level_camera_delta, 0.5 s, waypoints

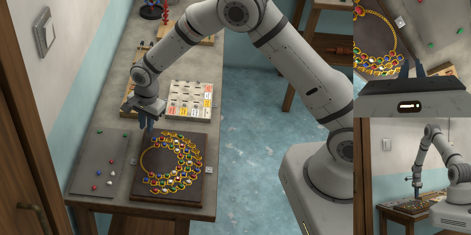R -65 936 898, -1 100 0, -85 -1 52, 17. Base. Camera 995, 2 70 71, 100 -3 0

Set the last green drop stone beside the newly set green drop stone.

R371511513499559502501
